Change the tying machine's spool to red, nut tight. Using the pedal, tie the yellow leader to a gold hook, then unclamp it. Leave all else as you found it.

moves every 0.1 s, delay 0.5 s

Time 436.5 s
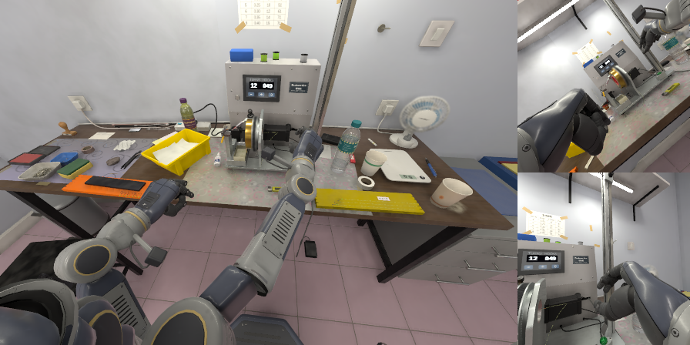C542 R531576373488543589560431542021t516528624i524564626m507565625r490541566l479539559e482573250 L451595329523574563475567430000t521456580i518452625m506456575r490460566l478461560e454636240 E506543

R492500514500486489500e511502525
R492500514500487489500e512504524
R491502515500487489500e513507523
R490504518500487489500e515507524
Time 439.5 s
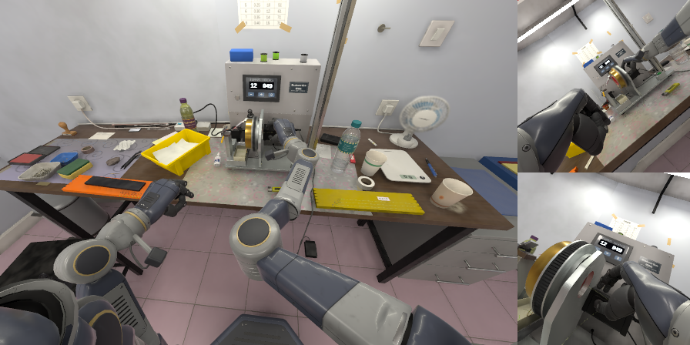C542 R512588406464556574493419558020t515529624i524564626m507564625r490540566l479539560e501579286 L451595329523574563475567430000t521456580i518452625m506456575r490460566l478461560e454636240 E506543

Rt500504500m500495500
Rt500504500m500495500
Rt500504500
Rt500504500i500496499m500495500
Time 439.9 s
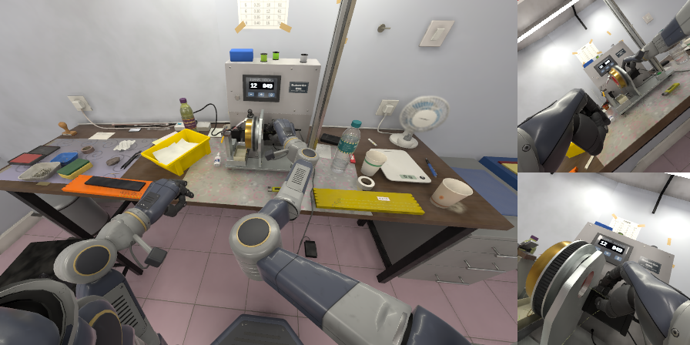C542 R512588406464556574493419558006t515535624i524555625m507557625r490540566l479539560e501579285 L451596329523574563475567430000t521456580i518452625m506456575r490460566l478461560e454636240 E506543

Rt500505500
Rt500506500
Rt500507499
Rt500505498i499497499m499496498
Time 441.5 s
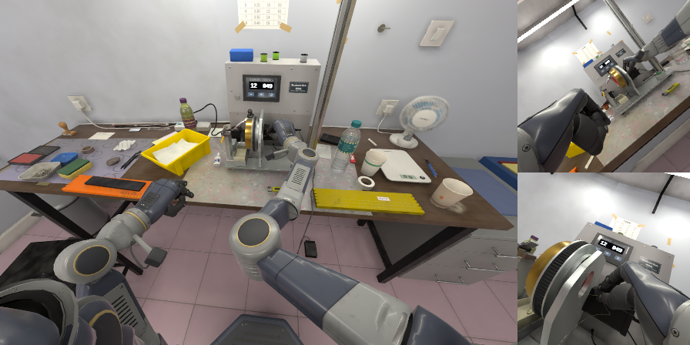C542 R512588406464556574493419558000t516543625i524549625m507548626r490540560l479539554e501579285 L451596329523574563475567430000t521456580i518452625m506456575r490460566l478461560e454636240 E506543

hold
Rr499501499l500501499
Rr500501499
hold
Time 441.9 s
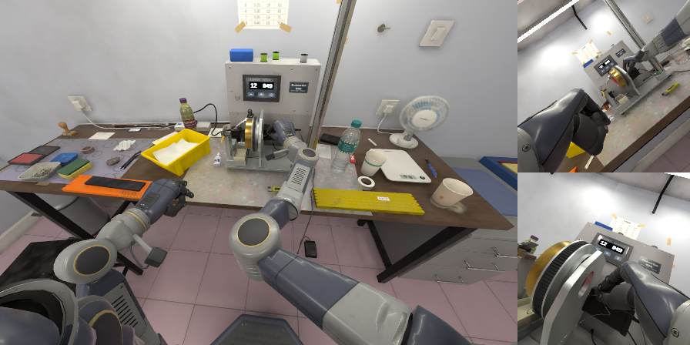C542 R512588406464556574493419558000t516543625i524549625m507548626r491541557l479540552e501579285 L451596329523574563475567430000t521456580i518452625m506456575r490460566l478461560e454636240 E506543

hold
Rr500501500
hold
hold
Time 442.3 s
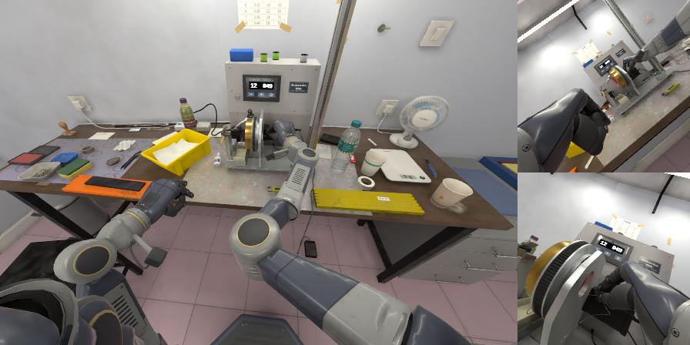C542 R512588406464556574493419558000t516543625i524549625m507548626r490542556l478542551e501579285 L451596329523574563475567430000t521456580i518452625m506456575r490460566l478461560e454636240 E506543

hold
hold
hold
hold
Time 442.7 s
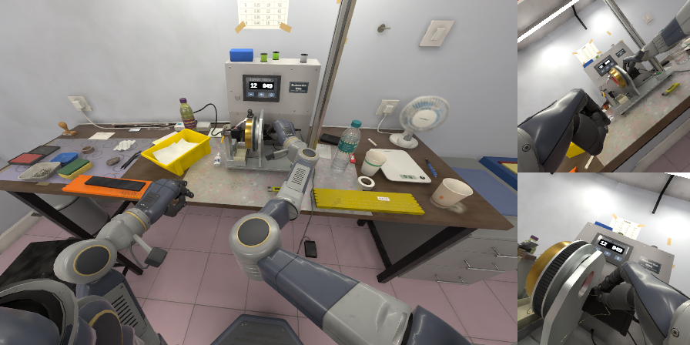C542 R512588406464556574493419558000t516543625i524549625m507548626r490543556l478542551e501579285 L451596329523574563475567430000t521456580i518452625m506456575r490460566l478461560e454636240 E506543

hold
hold
hold
hold
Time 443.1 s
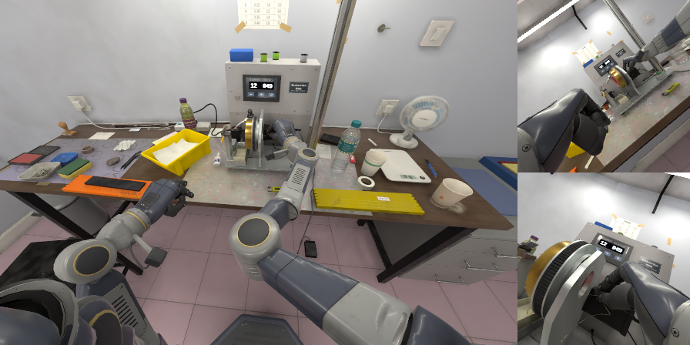C542 R512588406464556574493419558000t516543625i524549625m507548626r490543556l478542551e501579285 L451596329523574563475567430000t521456580i518452625m506456575r490460566l478461560e454636240 E506543

R502499497500501499500
R503498496500502498500
R503498495500503499500
R504498494500504499500
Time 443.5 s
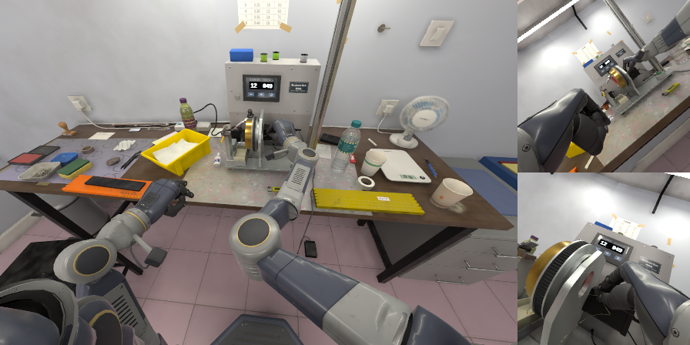C542 R512588406464556574493419558000t516543625i524549625m507548626r490543556l478542551e501579285 L451596329523574563475567430000t521456580i518452625m506456575r490460566l478461560e454636240 E506543

R505498493500505498500e493496493
R506498492500505498500
R505497492500505498500
R506498492500505497500
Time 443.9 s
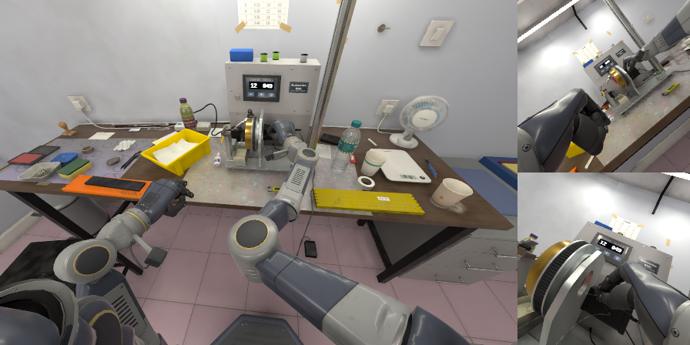C542 R513588405467557575492419558000t516543625i524549625m507548626r490543556l478542551e500579285 L451596329523574563475567430000t521456580i518452625m506456575r490460566l478461560e454636240 E506543

R506498492500506497500
R507498493499506498500
R506498493499505498500
R507498493500505498500
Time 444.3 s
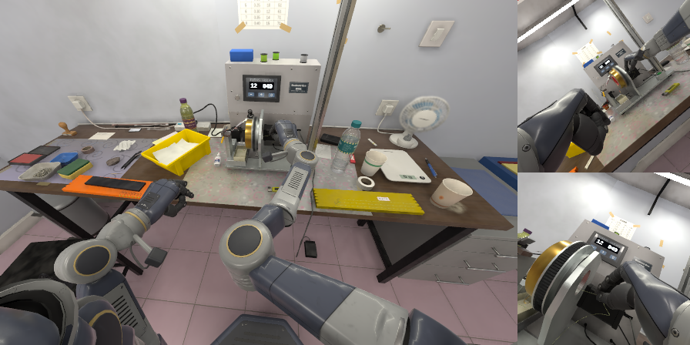C542 R515588402474558577495419559000t516543625i524549625m507548626r490543556l478542551e497579281 L451596329523574563475567430000t521456580i518452625m506456575r490460566l478461560e454636240 E506543

R507498494500506498500
R508498495500506498500
R508498494500505498500
R509498494500505497500
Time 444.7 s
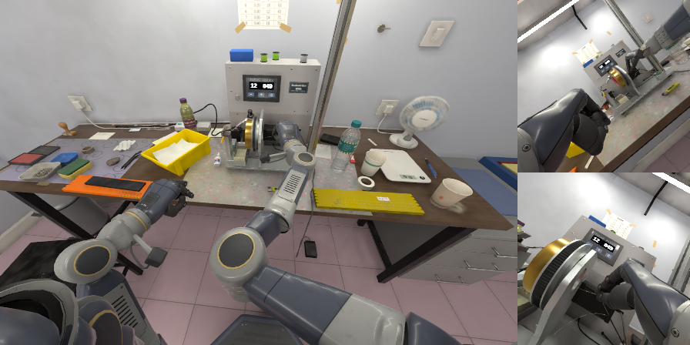C542 R518587400483559579497420560000t516543625i524549625m507548626r490543556l478542551e494578277 L451596329523574563475567430000t521456580i518452625m506456575r490460566l478461560e454636240 E506543

R508498495500506497500
R508499495500506498500
R508499494500505498500
R508498494500505498500
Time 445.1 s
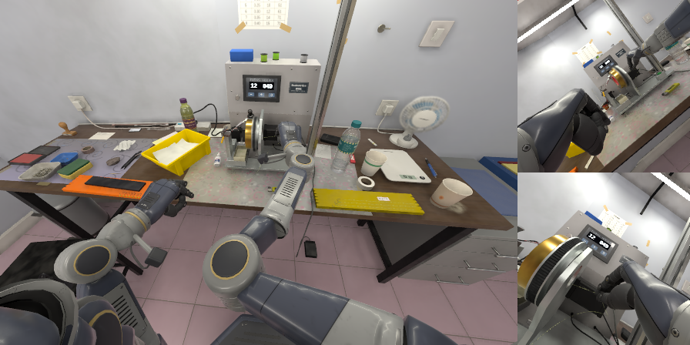C542 R521587397492560580499420560000t516543625i524549625m507548626r490543556l478542551e492578274 L451596329523574563475567430000t521456580i518452625m506456575r490460566l478461560e454636240 E506543

R508498495500506498500
R508499495500505498500
R505499496
R502499498500501499500
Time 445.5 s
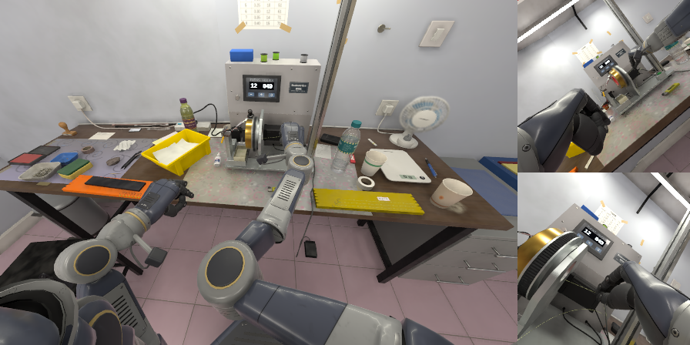C542 R524587396500560580501420560000t516543625i524549625m507548626r490543556l478542551e491579272 L451596329523574563475567430000t521456580i518452625m506456575r490460566l478461560e454636240 E506543

hold
Rt499500499i500501500m499503499r500499502l501499502
Rr500498505l501498505
Rr500498507l501498506
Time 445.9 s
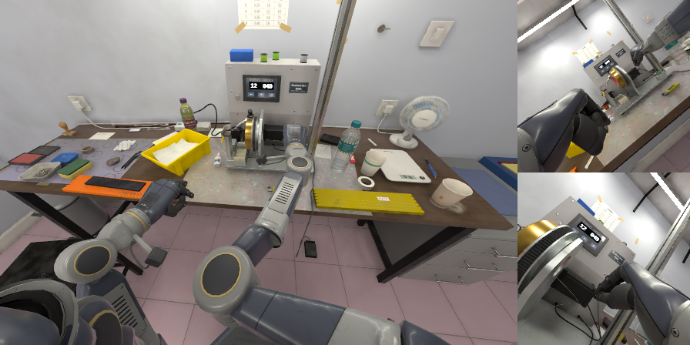C542 R528586394508560580503420560000t516543625i524549625m507547626r490543556l478542551e490579270 L451596329523574563475567430000t521456580i518452625m506456575r490460566l478461560e454636240 E506543

Rt500505498i499497499m500499499l500499504
Ri499497499r500500501l500500501
hold
Rl500501499
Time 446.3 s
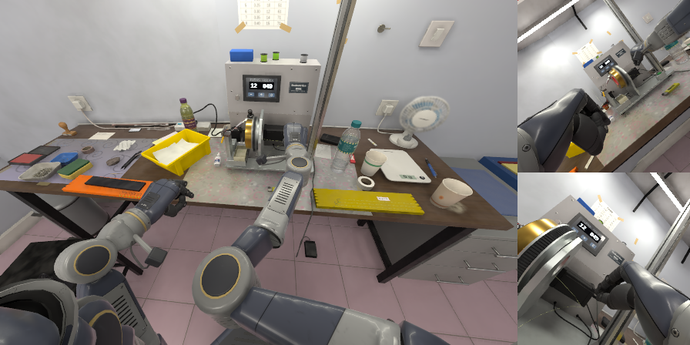C542 R528586394509560579503420560000t516543625i524550626m506549625r490542557l479541552e490579269 L451596329523574563475567430000t521456580i518452625m506456575r490460566l478461560e454636240 E506543

Rr500500499
Rt500504499i499498499
hold
Rt500503499m499499500
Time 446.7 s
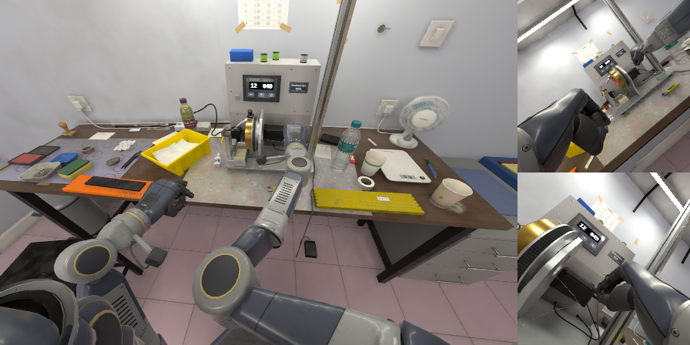C542 R528586394509560579503420560000t516543624i524551626m506550625r490541563l479539557e490579269 L451596329523574563475567430000t521456580i518452625m506456575r490460566l478461560e454636240 E506543

hold
hold
Rl501500499
Rr500500499
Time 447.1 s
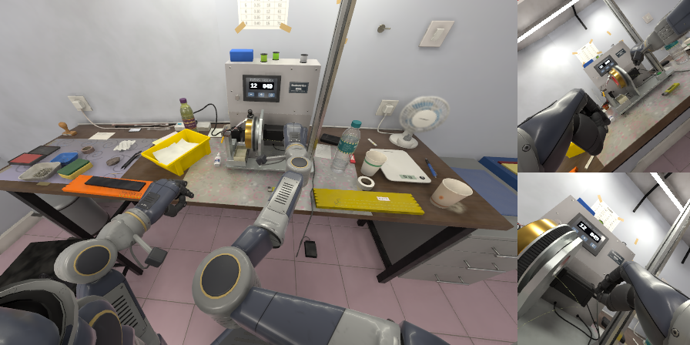C542 R528586394508560579503420560000t516543624i524551626m506550625r490541562l478540556e490579269 L451596329523574563475567430000t521456580i518452625m506456575r490460566l478461560e454636240 E506543

hold
hold
hold
hold
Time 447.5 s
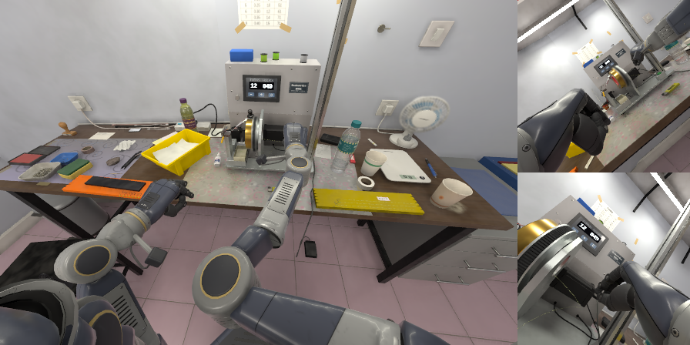C542 R528586394508560579503420560000t515543624i524551625m505550625r490541561l478540556e490579269 L451596329523574563475567430000t521456580i518452625m506456575r490460566l478461560e454636240 E506543

hold
hold
hold
hold
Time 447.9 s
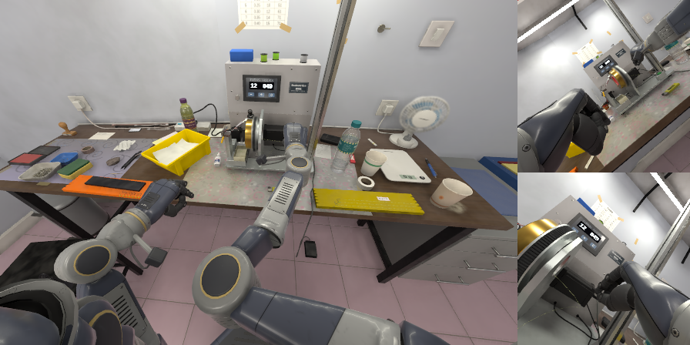C542 R528586394508560579503420560000t515543624i524551625m505550625r490541561l479540555e490579269 L451596329523574563475567430000t521456580i518452625m506456575r490460566l478461560e454636240 E506543

hold
Rm500500499
Rm500500499
Rt500503498m501500500
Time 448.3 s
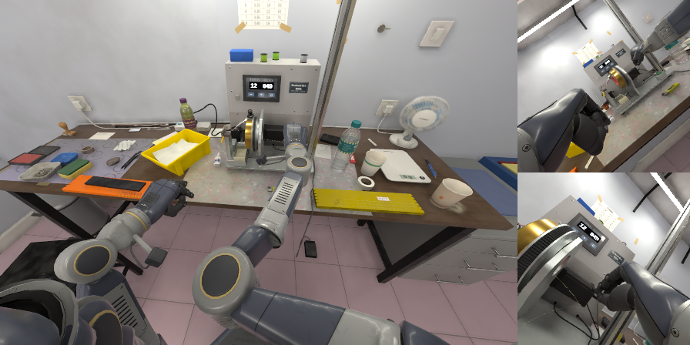C542 R528586394508560579503420560000t515543624i524551625m505550625r490541561l479540555e490579269 L451596329523574563475567430000t521456580i518452625m506456575r490460566l478461560e454636240 E506543

Ri500498499m500499500
Rm500499500
Ri500499500
Rt500503499
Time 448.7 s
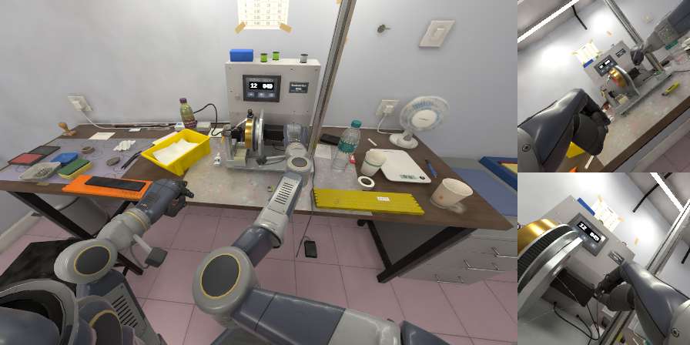C542 R528586394508560579503420560000t515544624i524551625m505550625r490541561l479540555e490579269 L451596329523574563475567430000t521456580i518452625m506456575r490460566l478461560e454636240 E506543

hold
hold
Ri499498499
hold
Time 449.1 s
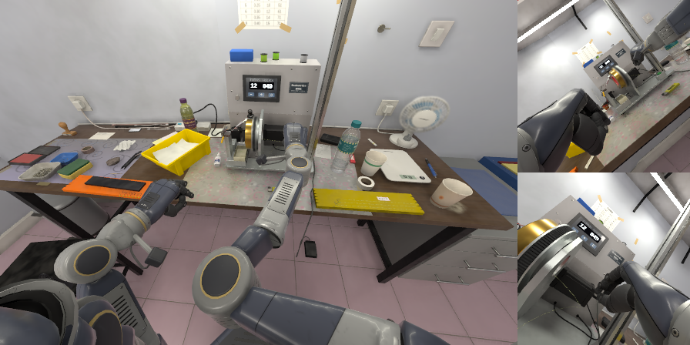C542 R528586394508560579503420560000t515543623i525551625m505550625r490541561l479540555e490579269 L451596329523574563475567430000t521456580i518452625m506456575r490460566l478461560e454636240 E506543

hold
hold
hold
hold
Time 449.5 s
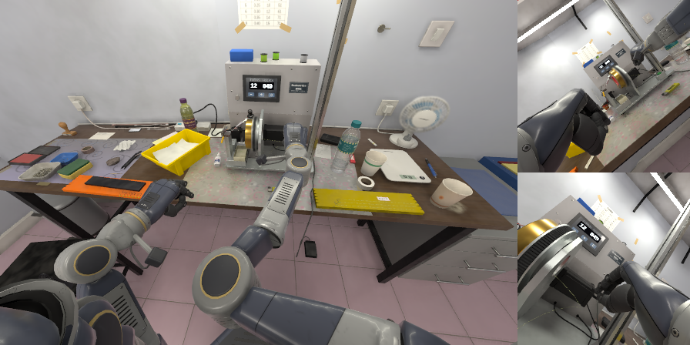C542 R528586394508560579503420560000t515543623i525551626m505550625r490541561l479540555e490579269 L451596329523574563475567430000t521456580i518452625m506456575r490460566l478461560e454636240 E506543

hold
hold
hold
hold
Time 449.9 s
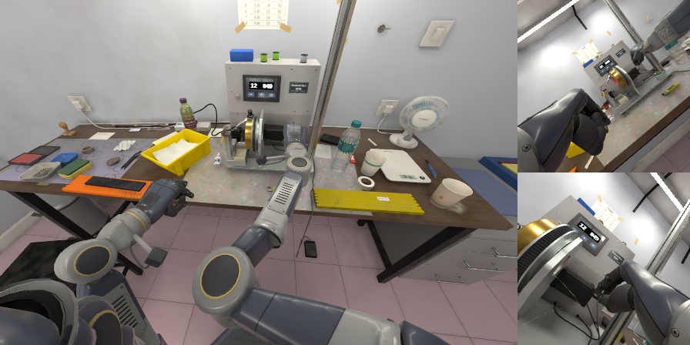C542 R528586394508560579503420560000t515543623i524551625m505550625r490541561l479540555e490579269 L451596329523574563475567430000t521456580i518452625m506456575r490460566l478461560e454636240 E506543

hold
hold
Rm499500500
Rt500502499
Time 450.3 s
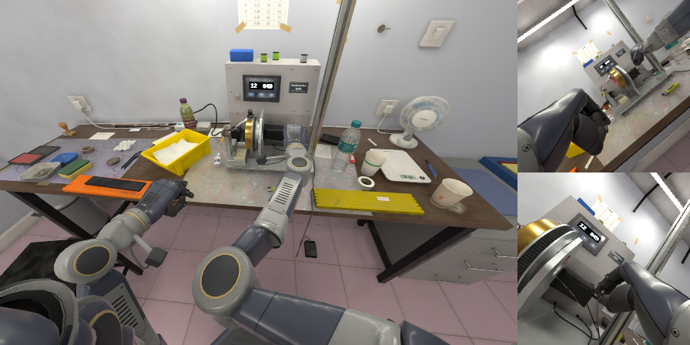C542 R528586394508560579503420560000t515543623i524551625m505550625r490541561l479540555e490579269 L451596329523574563475567430000t521456580i518452625m506456575r490460566l478461560e454636240 E506543

hold
Rm501500500
Rm501500500
hold
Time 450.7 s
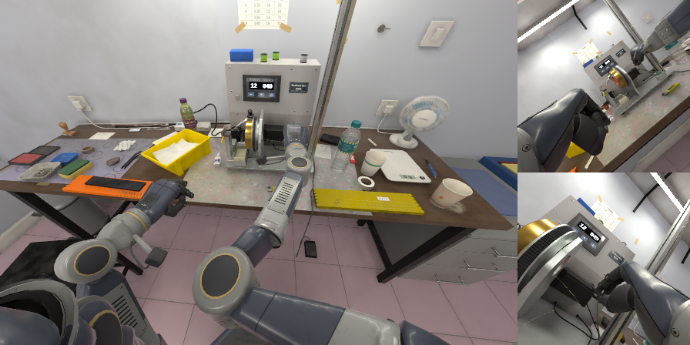C542 R528586394508560579503420560000t515543623i524551625m505550625r490541561l479540555e490579269 L451596329523574563475567430000t521456580i518452625m506456575r490460566l478461560e454636240 E506543

Rt500503499
hold
hold
hold
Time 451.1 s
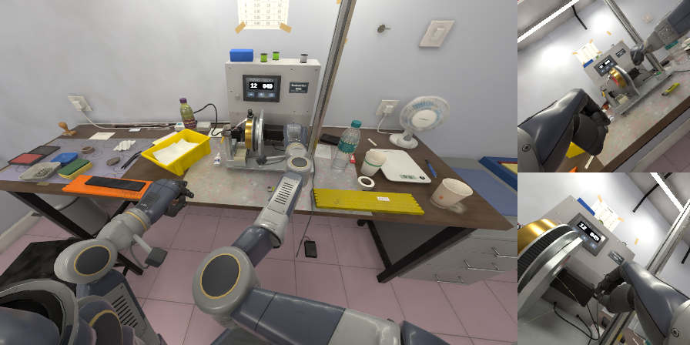C542 R528586394508560579503420560000t515543623i524551625m505550625r490541561l479540555e490579269 L451596329523574563475567430000t521456580i518452625m506456575r490460566l478461560e454636240 E506543

hold
hold
hold
hold
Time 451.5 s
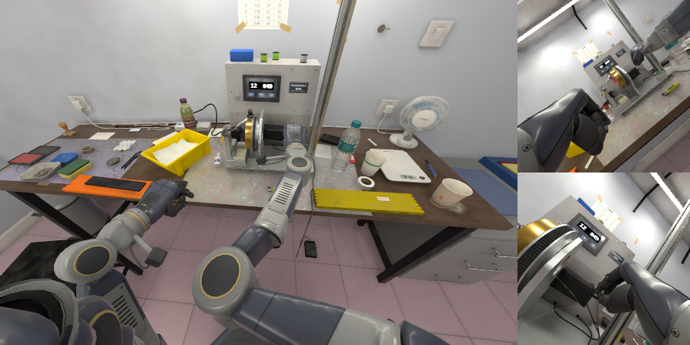C542 R528586394508560579503420560000t515543623i524551625m505550625r490541561l479540555e490579269 L451596329523574563475567430000t521456580i518452625m506456575r490460566l478461560e454636240 E506543

hold
hold
hold
hold
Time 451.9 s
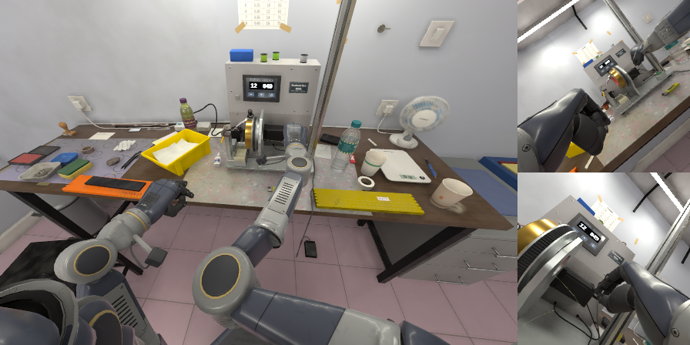C542 R528586394508560579503420560000t515543623i524551625m505550625r490541561l479540555e490579269 L451596329523574563475567430000t521456580i518452625m506456575r490460566l478461560e454636240 E506543

Re503511500
Re507523499
Re509527499
Re511526500
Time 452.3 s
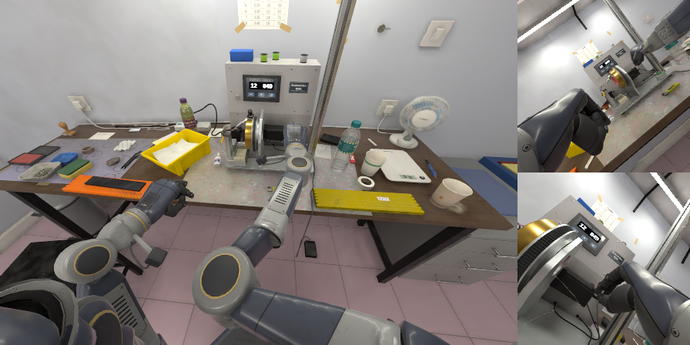C542 R528586394508560579503420560000t515543623i524551625m505550625r490541561l479540555e490579269 L451596329523574563475567430000t521456580i518452625m506456575r490460566l478461560e454636240 E506543

Re512525500
Re513525500
R501500499500500501500e514524501
Re516524501
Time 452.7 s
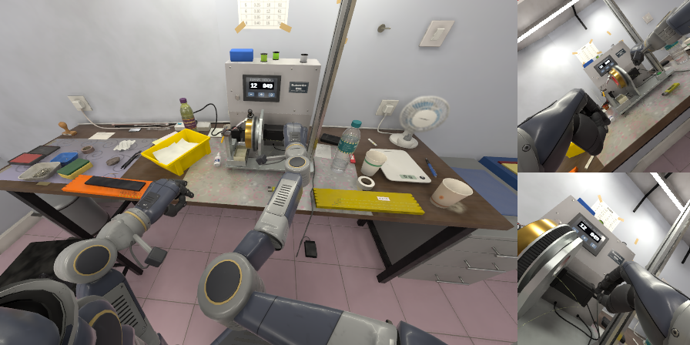C542 R528586394508560579503420560000t515543623i524551625m505550625r490541561l479540555e491584269 L451596329523574563475567430000t521456580i518452625m506456575r490460566l478461560e454636240 E506543

Re518523502
Re519523502
Re521523503
Ri499498499e523522503
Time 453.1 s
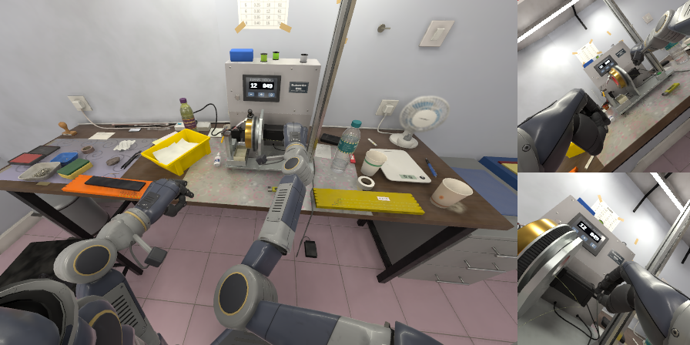C542 R528586394508560579503420560000t515543623i524551625m505550625r490541561l479540555e496595268 L451595329523574563475567430000t521456580i518452625m506456575r490460566l478461560e454636240 E506543

R501497496t500502499i499499499m500501500e523520502
R499489485t500492501i501508501m500510501r500500502l500500501e514514496
R498482473t500478502i502520502m501522502r500500503l500500502e502508489
R499480465t500471501i500527501m500522501r500501503
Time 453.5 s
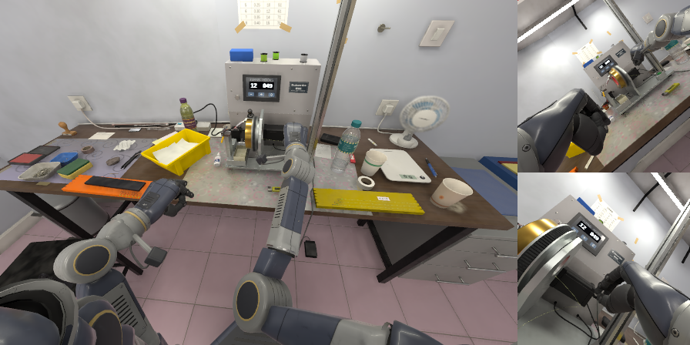C542 R528586394508560579503420560000t515543623i524551625m505550625r490541561l479540555e503605269 L451595329523574563475567430000t521456580i518452625m506456575r490460566l478461560e454636240 E506543

R502485461499499500500i500519500m500520500r500500502l500500502
R505494459t500489499i498510498m500511499r500500502
R508501458499498501500i499503499l500500502
R510504458498497501500r500499501
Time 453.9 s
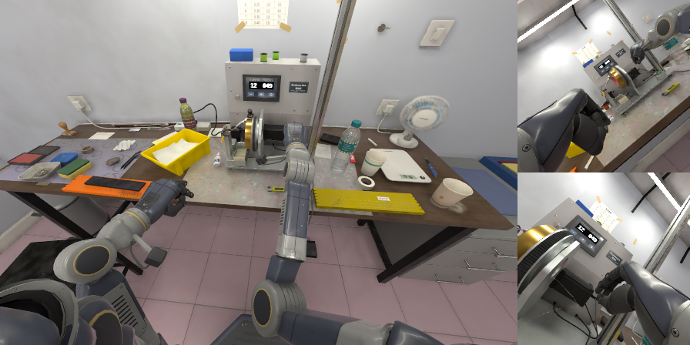C542 R527583389508560579503420560002t515539624i525555626m505556625r490541562l479540555e511613269 L451595329523574563475567430000t521456580i518452625m506456575r490460566l478461560e454636240 E506543

R510504458498497501500t500501500r500499501l500499501
R510505458498498501500m500499500e517516474
R511506458498498501500e520516473
R510506458498498501500
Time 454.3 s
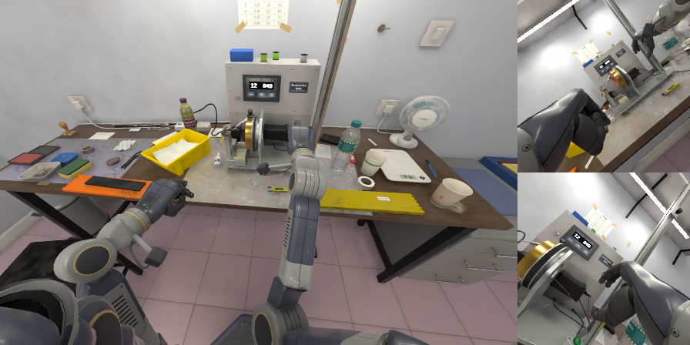C542 R528578372507561579502421561050t515514624i524578625m506579626r490541565l479540558e512618261 L451595329523574563475567430000t521456580i518452625m506456575r490460566l478461560e454636240 E506543

R510505460498498501500
R509504466
R506503475499499501500
R503502487499499500500
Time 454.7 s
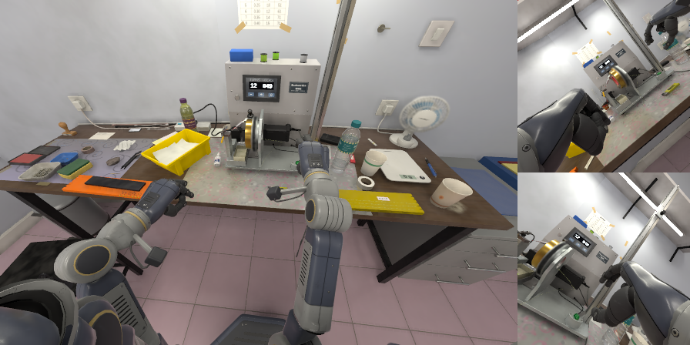C542 R532581354503562578501422562050t515514624i524579625m506580625r490540566l478539559e520626250 L451596329523574563475567430000t521456580i518452625m506456575r490460566l478461560e454636240 E506543

hold
hold
hold
hold
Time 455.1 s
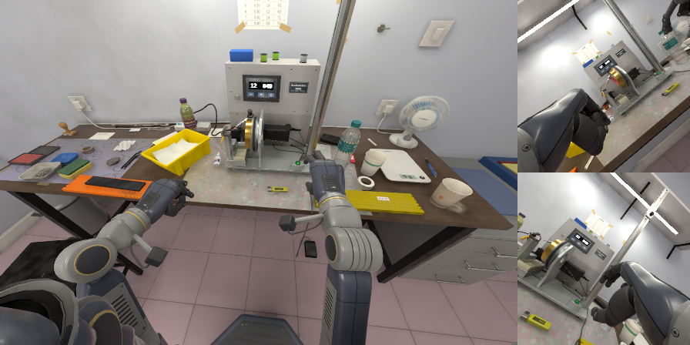C542 R536583338500564577501423564050t515515624i524579625m506579625r490540566l478539559e534633239 L451595329523574563475567430000t521456580i518452625m506456575r490460566l478461560e454636240 E506543

hold
hold
hold
hold
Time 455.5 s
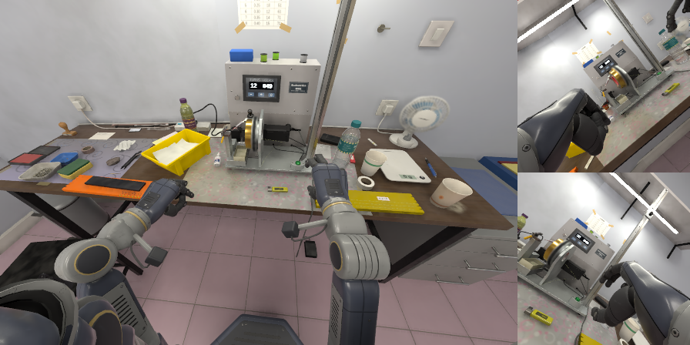C542 R536583337500564576500424564050t515515624i524579625m506579625r490540566l478539559e538634237 L451596329523574563475567430000t521456580i518452625m506456575r490460566l478461560e454636240 E506543

hold
hold
hold
hold
